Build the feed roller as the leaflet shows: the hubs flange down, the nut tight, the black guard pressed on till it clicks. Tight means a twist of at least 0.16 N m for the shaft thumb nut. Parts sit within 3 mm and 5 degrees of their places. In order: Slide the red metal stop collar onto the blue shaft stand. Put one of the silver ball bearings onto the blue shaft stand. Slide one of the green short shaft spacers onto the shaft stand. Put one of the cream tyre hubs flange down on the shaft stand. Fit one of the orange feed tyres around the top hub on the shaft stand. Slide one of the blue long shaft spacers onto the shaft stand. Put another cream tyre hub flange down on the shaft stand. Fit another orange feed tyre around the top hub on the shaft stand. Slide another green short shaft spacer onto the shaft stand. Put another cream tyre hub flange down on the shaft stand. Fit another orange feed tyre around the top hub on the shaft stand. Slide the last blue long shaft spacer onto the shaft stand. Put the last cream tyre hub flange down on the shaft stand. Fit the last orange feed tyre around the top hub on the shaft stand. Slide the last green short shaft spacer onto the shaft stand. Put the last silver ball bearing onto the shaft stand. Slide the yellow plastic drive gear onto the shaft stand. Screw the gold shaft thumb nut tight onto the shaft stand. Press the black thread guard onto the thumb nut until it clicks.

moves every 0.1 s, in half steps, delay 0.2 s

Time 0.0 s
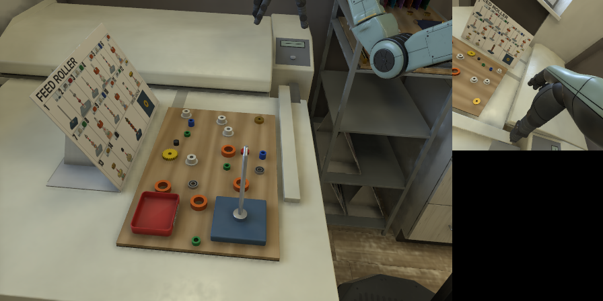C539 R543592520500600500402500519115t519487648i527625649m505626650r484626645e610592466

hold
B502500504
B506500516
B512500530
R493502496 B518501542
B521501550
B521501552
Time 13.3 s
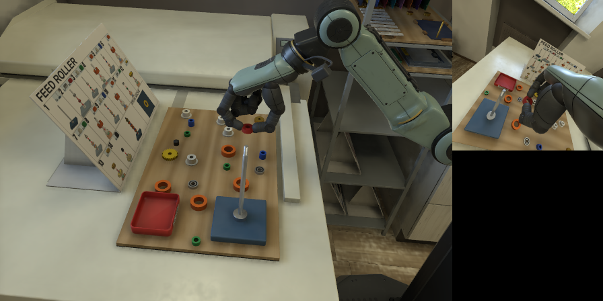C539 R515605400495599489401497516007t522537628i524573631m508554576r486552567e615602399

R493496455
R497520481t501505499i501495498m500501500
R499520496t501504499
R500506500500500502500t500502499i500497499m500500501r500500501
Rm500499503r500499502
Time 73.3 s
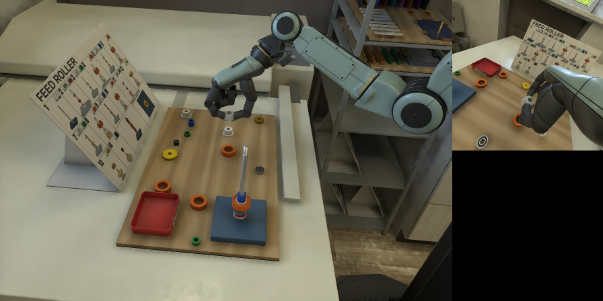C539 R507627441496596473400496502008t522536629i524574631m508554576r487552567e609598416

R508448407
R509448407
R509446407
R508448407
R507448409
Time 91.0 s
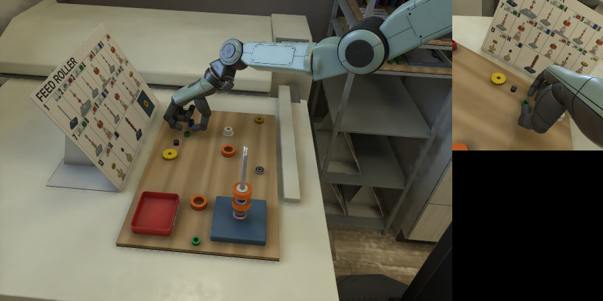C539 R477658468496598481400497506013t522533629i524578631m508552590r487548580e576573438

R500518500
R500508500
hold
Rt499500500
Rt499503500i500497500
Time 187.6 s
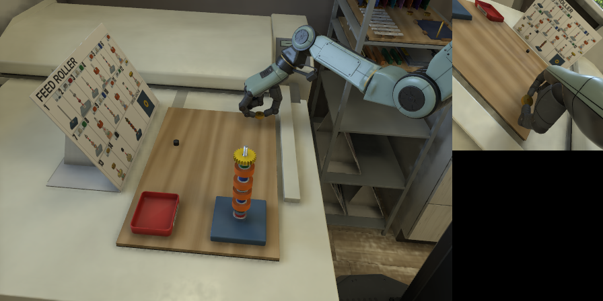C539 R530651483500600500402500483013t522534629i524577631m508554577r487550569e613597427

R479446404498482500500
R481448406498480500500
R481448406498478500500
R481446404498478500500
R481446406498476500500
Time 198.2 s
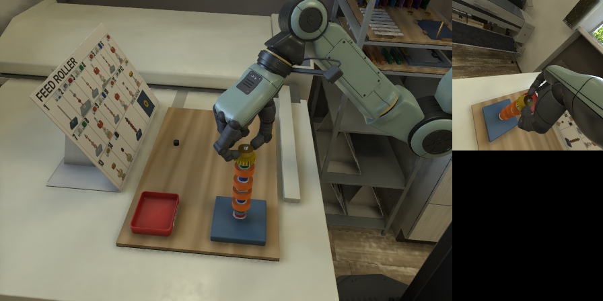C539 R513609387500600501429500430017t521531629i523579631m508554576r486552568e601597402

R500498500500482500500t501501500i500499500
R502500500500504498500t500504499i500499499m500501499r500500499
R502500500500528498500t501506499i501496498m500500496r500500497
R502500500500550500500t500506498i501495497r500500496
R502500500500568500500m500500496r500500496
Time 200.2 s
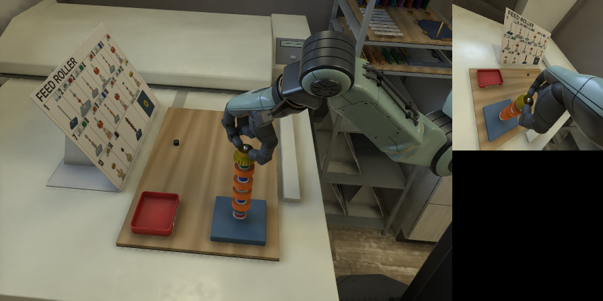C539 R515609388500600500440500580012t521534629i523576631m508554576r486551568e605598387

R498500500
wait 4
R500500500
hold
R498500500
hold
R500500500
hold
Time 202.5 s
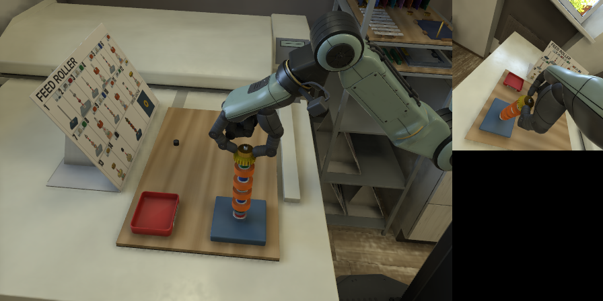C539 R513609388501600501400500508017t522531629i523579631m508554576r486552568e613601395

R498500501498422500500
R498500500498420500500
R498500500498416500500t500501501
R498500500498420500500t500502500i500496499m500498514r501497512
R500500500498438500500t501505500i501494499
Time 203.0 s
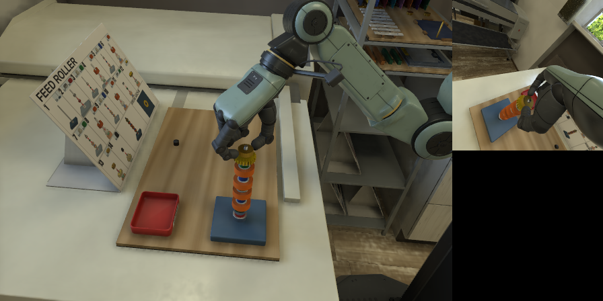C539 R513609387500600501423501436018t522530628i523580631m508554576r486552568e604598401

R500498500498460500500t501500500
R500498498499482498500t500501500i500499500
R502500500499504498500t500503499i500498498m500500499r500500499
R502500500500528500500t500506498i501496497m500499496r500500496
R502500500500550500500t500504498i501496498
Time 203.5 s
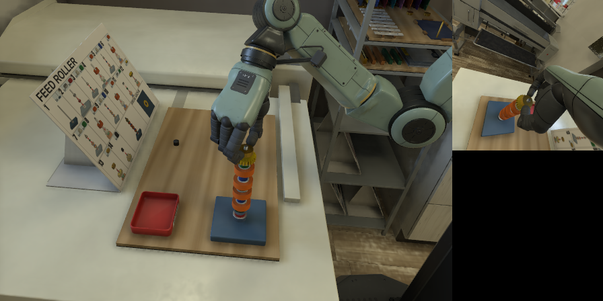C539 R513609388500600500444500417013t522532629i523576631m508552589r487548579e597596404

R502500500500570500500m500500496r500500496
R502500499500582500500t501503498i501495498m500500496r500500497
R502500499502582500500t501504499i501494498m500500496r500500497
R500500498502580500500m500500496r500500497
R500500498501580502500m500500496r500501497
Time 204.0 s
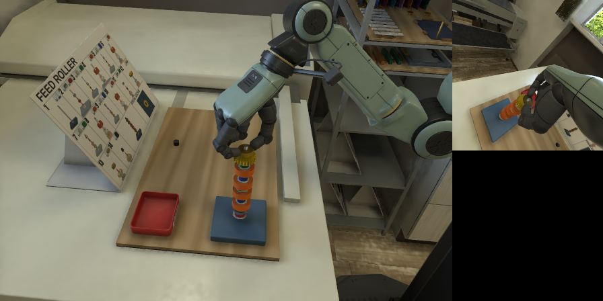C539 R513609388501600500406501465011t522534629i524577630m508552583r487549573e610600399

R500500498501580502500t501504498m500500496r500501497
R501500496502580500500
R501500496502580500500m500501497r500501498
R499500496502582500500
R499500496502578499500
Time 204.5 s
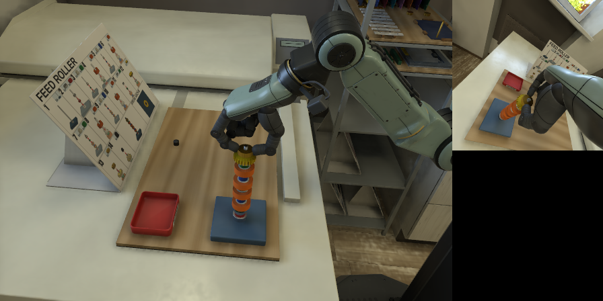C539 R514609388500600499408500539011t522534629i524576631m508552578r487550569e613601393

R499500496502572499500m500501499r499502499
R497500497502550500500
hold
R497498497500504498500
hold
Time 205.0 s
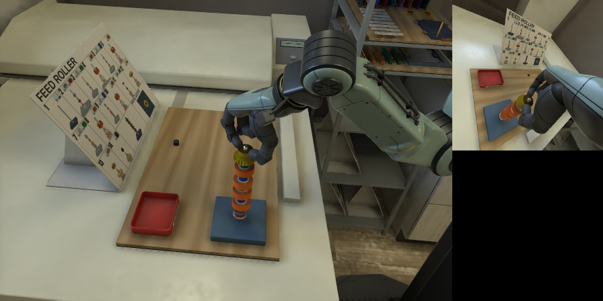C539 R514609388499600500440500580012t522534629i524577631m508554576r486552568e606599387

R498500500500500500500
hold
hold
hold
hold
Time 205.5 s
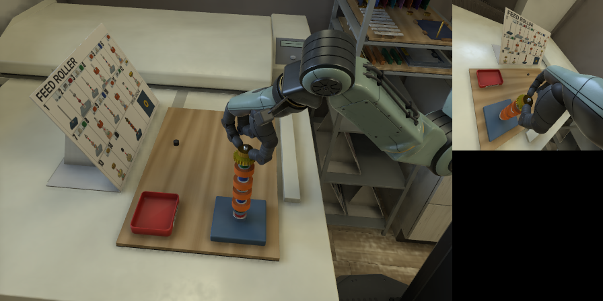C539 R515609388500600499440500580012t522534629i524577631m508554576r486552568e605599387

Rt501502499i500497499
R497500497500494498500t500501500i500499500
R494500499500468498500t500499500i500501500
R494500499500442500500
R498500501500428502500t500498500i500501500
R500500502500420502500i500501500
R498500501500418500500t500498500i500502500
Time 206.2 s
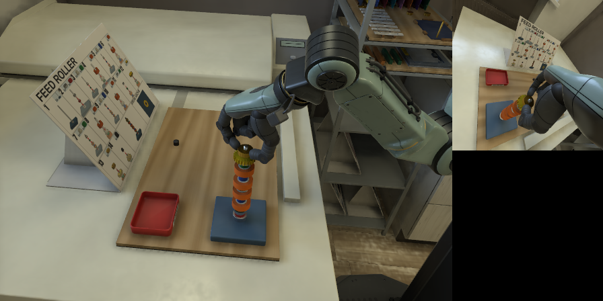C539 R514609388501600500419501558014t522533629i524578631m508554576r486552568e610600391

R498500501500420500500
R498502501498420501500t500499499
R498500500498420501500
R498500500498422501500
R498500500498420500500
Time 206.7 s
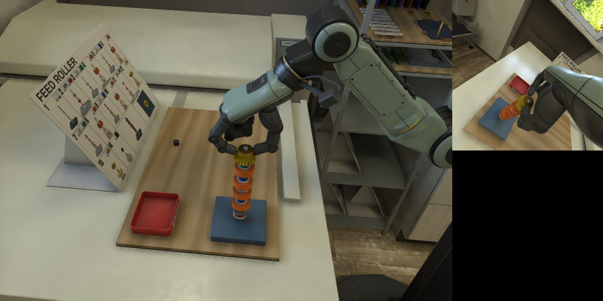C539 R513609388500600501401501485017t522530629i524580631m508554576r486552568e612601397

R498500500498416500500
R498500500498420500500t500503500i500496499m500499514r501496512
R498500500498438500500t500500501i500494499
R498498500500460498500
R500498500500482498500t500499500i500495500
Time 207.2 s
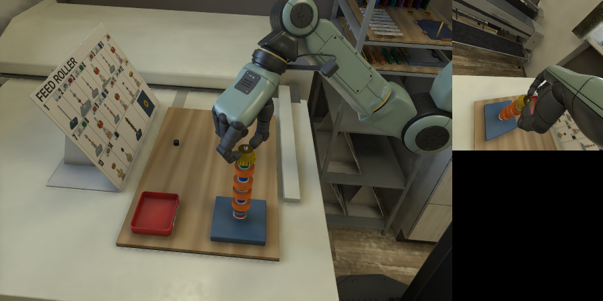C539 R513609387499600500438500422015t522531629i524578631m508552583r487549574e599596403

R502500500498504500500t500503499i500499499
R502500500498528500500t500506498i500497498m500500497r500501497
R501500502500550500500t500507498i501496497m500499496r500500496
R502500500500570500500
R502500499500580500500m500500496r500500497
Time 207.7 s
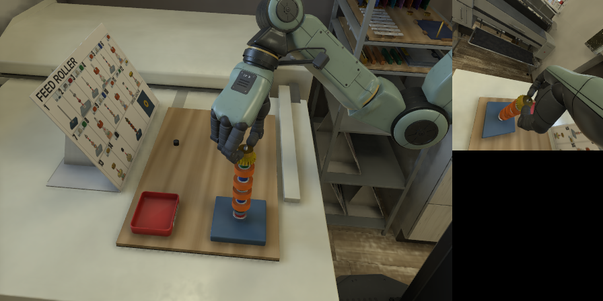C539 R513609388500600500436500423013t522532629i524576631m508553588r487549578e601597402

R502500500502582500500t501504498i501495498m500500496r500500497
R500500500502580500500m500500496r500500497
R500500498502578500500m500500496r500500497
R500500498502578500500m500500496r500501497
R500500498502580500500
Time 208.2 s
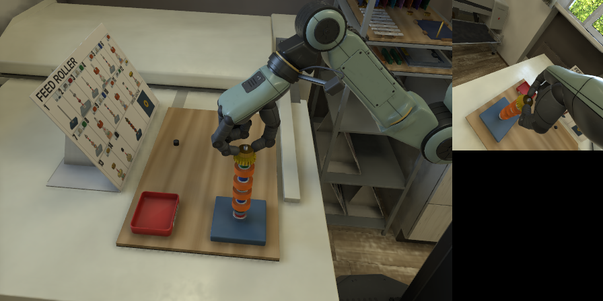C539 R514609388501600500401501487011t522534629i524576630m508552582r487548573e613601396

R499500498502582500500m500501497r500501497
R499500496502582500500
R499500496502578500500
R499500498502570499500m500501498r499502499
R499500498500550498500
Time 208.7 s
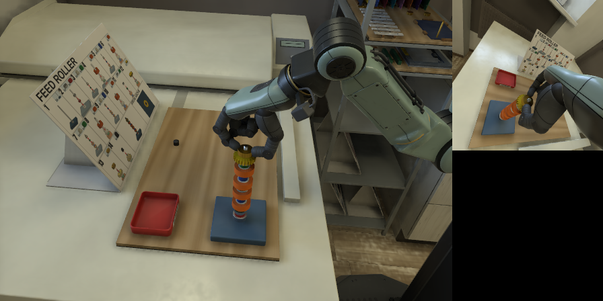C539 R514609388500600499420500559011t522534629i524576631m508553577r487550569e609600389

R497500497500522498500
hold
hold
R500500500500500500500
hold
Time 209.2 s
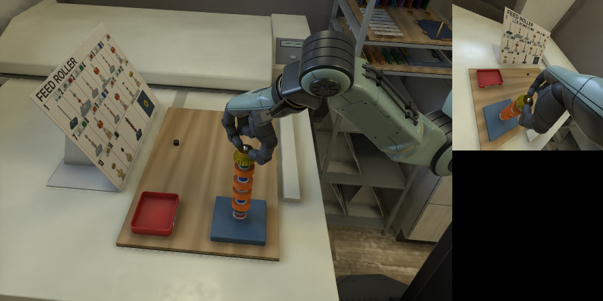C539 R515609388500600500440500580012t521534629i524576631m508554575r486552568e605598387

R498500500
hold
R500500500
hold
hold
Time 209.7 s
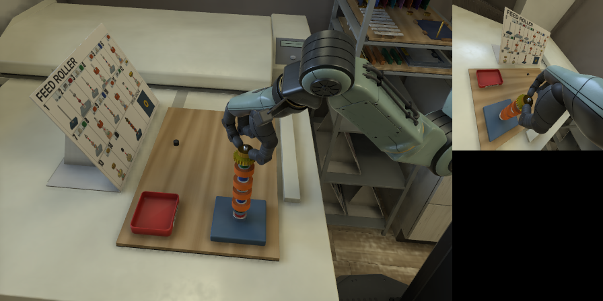C539 R515609388500600499440500580012t522534629i524576631m508554575r486552568e605599387

hold
R498500500t502502499r500500499
R496500499500492498500t501501499i500497499
R494500499500468498500t500499500i500501500r500500501
R494500499500442500500r500500501
R496500501500426502500t500499500
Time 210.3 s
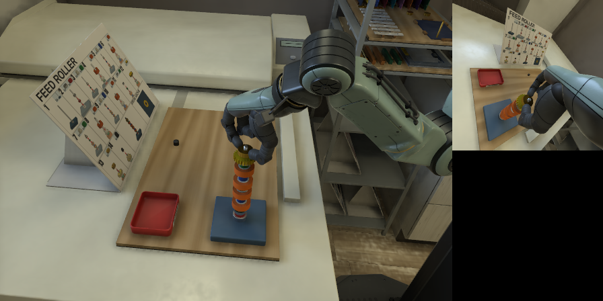C539 R514609388501600500432501573013t522534629i523577631m508554575r486552567e606599388

R498500501500420502500i500501500
R498500501500418502500t500499500i500502500
R498500501500418500500
R498502501498420500500t499499499
R498502501498420501500
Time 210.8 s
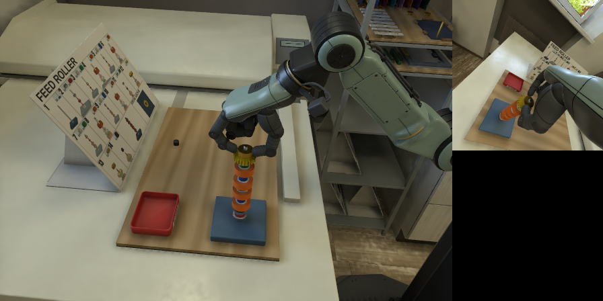C539 R514609388501600501400501508016t523532629i524579631m508554575r486552568e613601395

R498500501498422501500
R498500501498420500500
R498500500498416500500t499500500
R498500500498420500500t500499500i500497499m500499514r501497511
R498498500498438500500i500495499
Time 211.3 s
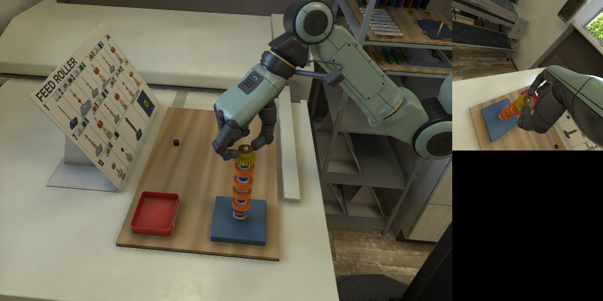C539 R513609387500600501428500430017t522531628i524580631m508554576r486552569e604599401

R498498500498460500500i500495500
Ri500495500r500500503
R502500500500504498500t501502500i500499499
R504500501500526498500t501504499i501498498m500500497r500500498
R503500503500550500500t501506498i501496497m500500496r500500496
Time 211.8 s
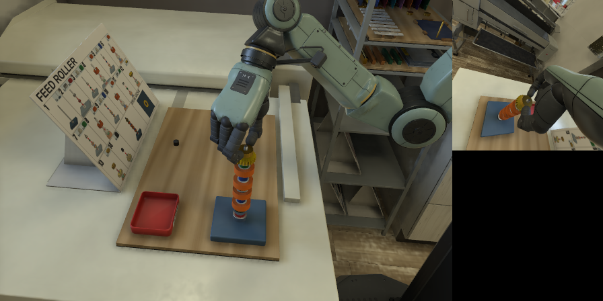C539 R513609387500600500446500416015t522530628i524575631m508553589r487549579e597596404

R502500500500570500500t501504499
R502500499500580500500t501505499i501494498m500500496r500500496
R502500499500582502500m500500496r500500497
R502500499501580502500r500500497
R500500498502580500500m500500496r500501497
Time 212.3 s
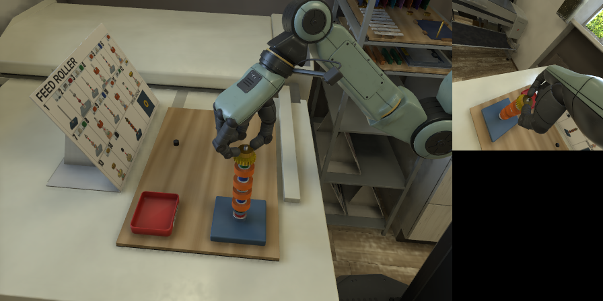C539 R513609388501600499404501472012t522534629i524576630m508553582r487549573e609600399

R500502498502580500500
R501502496501580502500m500500496r500501497
R501502496502580500500
R499502496502582500500m500501497r500501497
R499500496502578500500
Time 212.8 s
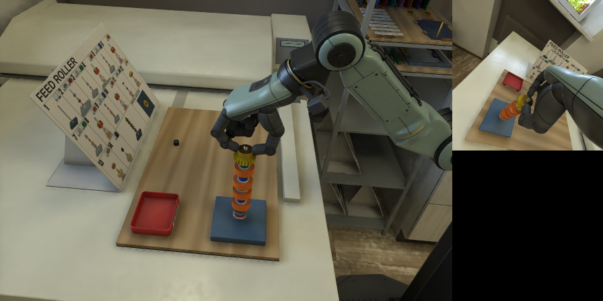C539 R514609388500600499411501546011t522534629i524576631m508553578r487550569e613601393

R499500496502570499500
R497502495502550499500r499501499
R497500497502522499500
hold
R497502497500500500500
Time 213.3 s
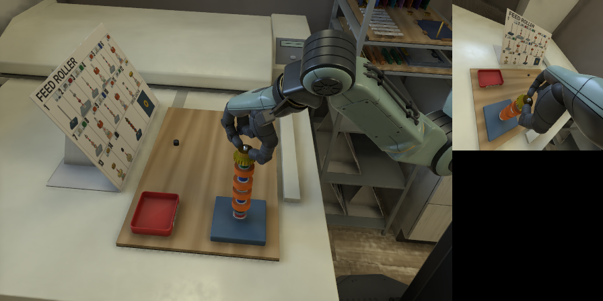C539 R515609388500600500440500580012t522534629i524576631m508554576r486551567e605598387

hold
R498500500
hold
hold
hold
hold
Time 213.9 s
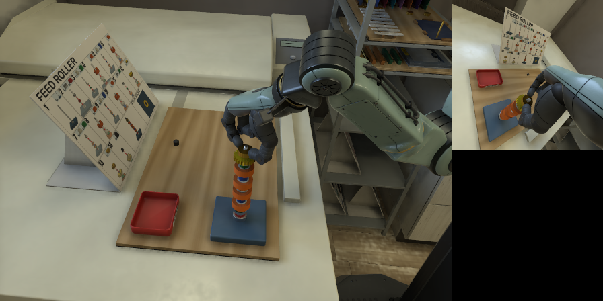C539 R515609388500600500440500580012t522534629i524576631m508554576r486552567e605598387

R500500500
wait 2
R498500500
Rt500502499i500496499
R497502497t500501500i500499500
R495502497500490500500t500499500i500501500
R496502499500462500500
R496502501500438500500t501498500
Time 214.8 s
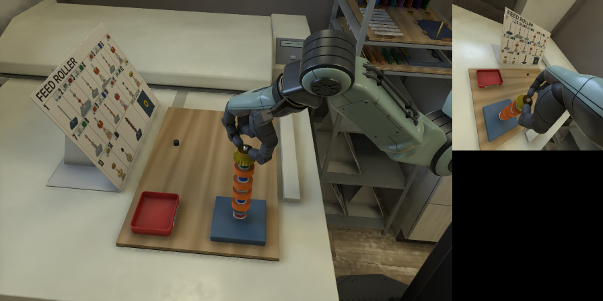C539 R514609388500600500439500579012t521534629i523577631m508554576r486552567e606599387

R498500501500426500500i500501500
R498500501500420500500t500498500i500502500
R498502501500418500500
R498500501498420501500t500499500
R498500501498420501500
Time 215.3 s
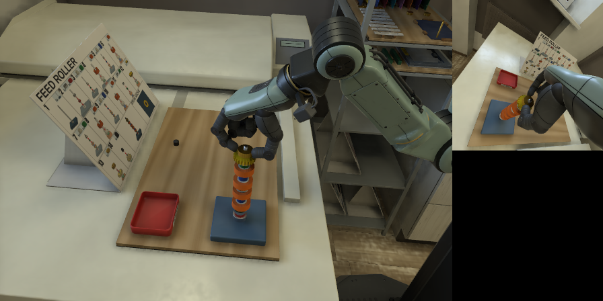C539 R514609388501600501404501528016t523531629i524579631m508554576r486552567e613601394

R498500501498420501500
R498500500498420500500
R498500500498420500500t499500499
R498500500498416500500
R498498500498424500500i500496500m500498514r501497513
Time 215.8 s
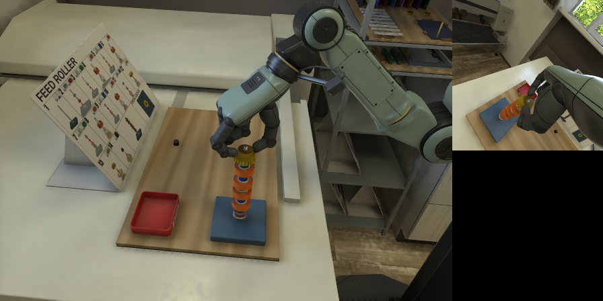C539 R513609387500600501412501453017t523531629i524580631m508554576r486552567e607599400

R498498500498442500500i500494499
R500500500498464500500
Ri500499500r500500503
R502500500500510498500t500502500i500498499m500501499r500500499
R502500500500532498500t501505499i501496498m500500497r500500496
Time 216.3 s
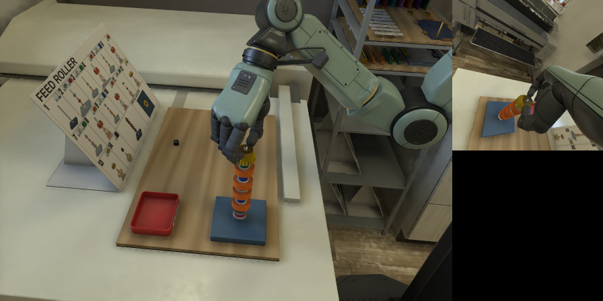C539 R513609387499600500448500415014t522531628i523576631m508552590r487548580e597596404

R502500500500554500500t501506499i501494497m500499496
R502500500500572500500m500500496r500500496
R502500500500582500500t501505499i501493498m500500496r500500497
R502500500501582502500m500500496r500500497
R502502499501580502500t501504498m500500496r500500497
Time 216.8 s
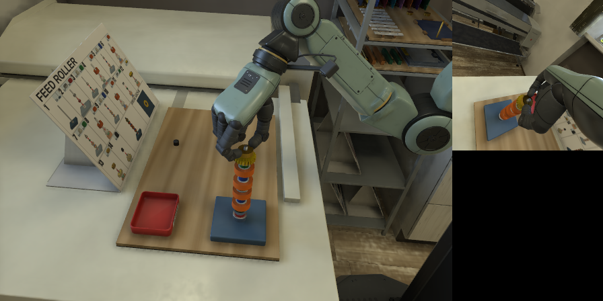C539 R513609388501600500415501447011t522533628i524576630m508552585r487549575e607600400

R500502498502580500500m500500496r500501497
R500502498502580500500
R500502498502580500500m500500496r500501497
R501502496502580500500
R499502496502580500500m500501497r500501497
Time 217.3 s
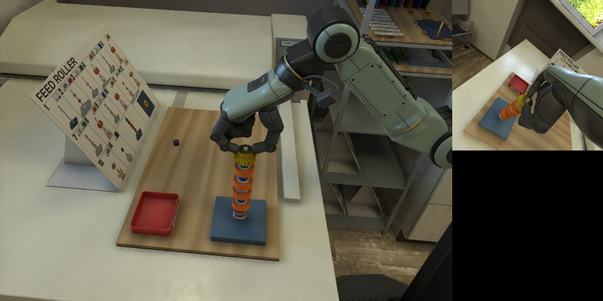C539 R514609388500600499402501520011t522534629i524576631m508552579r487550571e613601394

R499502496502576500500
R499502498502568499500
R497502497500544498500i501493497m500501499r499501499
R497502497500518500500
hold
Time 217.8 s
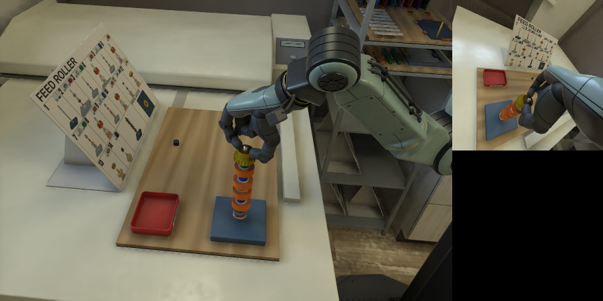C539 R514609388500600499439500579011t521534629i523576631m508553576r487551568e605599387

hold
R498500500500500500500
hold
hold
hold
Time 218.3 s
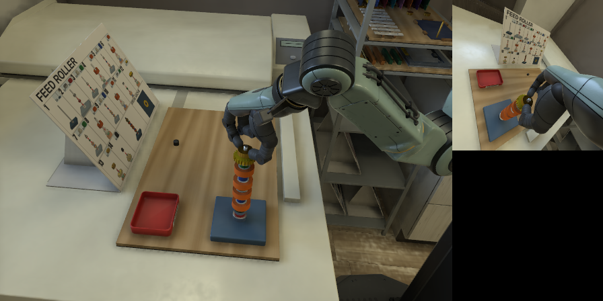C539 R514609388499600499441500580012t521534629i523576631m508554575r486551567e605599387

R496502499500498498500t501503499i501495498
R497502497502492499500t500501500i500499500
R497502497502468499500t500499500i500501500
R494502499500442498500
R496502501500426500500t500498500
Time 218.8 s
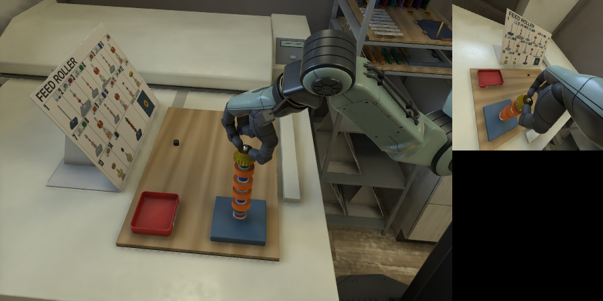C539 R514609388500600500432500573013t521534629i523578632m508554575r486551567e607599388

R498502501500420502500i500500499
R498502501498418501500t500497500i500502500
R498500501498418500500i500503500
R498500501500420502500i500502500
R498500500500422502500m500500501r500499501
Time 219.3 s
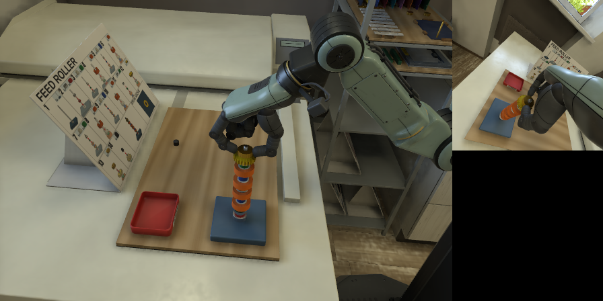C539 R514609388501600500400501508017t522530629i523579631m508554575r486551567e613601395

R498500500498420500500t500502500m500499507r500498506
R498498500498418500500m500498510
R496498499498416500500m500498509r501499506
R496500499498420500500t500502499i500496499m499500508r501499508
R498500500498438500500t500500499i500494499
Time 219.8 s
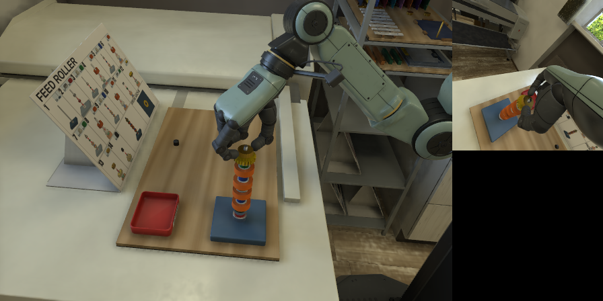C539 R513609387500600501423501436016t522531629i523580631m508552584r486549573e604599401

R500498500498460500500
Rt500501500i500499500
R500500500500504498500t500503500i500498499r500500499
R502500500500528500500t501506499i501496498m501500497r500500497
R502500500500550500500t501506498i501495497m501500496r500500496
